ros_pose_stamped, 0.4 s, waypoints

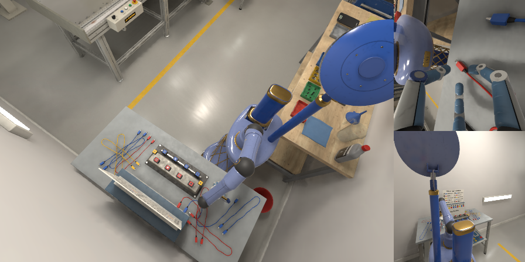R 403 36 44, -68 31 -66, 60 -28 -75, 40, tips 0 -28 147, 25 14 147, -24 14 146. Base. Camera 660 -134 1315, -35 -15 -92, -54 84 7
pose: {position: {x: 0.4028, y: 0.0360, z: 0.0442}, orientation: {x: -0.767, y: -0.493, z: 0.223, w: 0.344}}
gripper: {position: 0.0404}
thumb: {thumb_x: 0.0000, thumb_y: -0.0280, thumb_z: 0.1469}
index: {index_x: 0.0246, index_y: 0.0143, index_z: 0.1467}
middle: {middle_x: -0.0243, middle_y: 0.0140, middle_z: 0.1465}
base: {forward: 0.0000, left: 0.0000, turn_left: 0.000}

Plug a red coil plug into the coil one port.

pose: {position: {x: 0.3752, y: 0.0499, z: 0.0263}, orientation: {x: -0.771, y: -0.490, z: 0.221, w: 0.341}}
gripper: {position: 0.0268}
thumb: {thumb_x: 0.0000, thumb_y: -0.0189, thumb_z: 0.1470}
index: {index_x: 0.0178, index_y: 0.0101, index_z: 0.1467}
middle: {middle_x: -0.0189, middle_y: 0.0112, middle_z: 0.1465}
base: {forward: 0.0001, left: 0.0000, turn_left: 0.000}
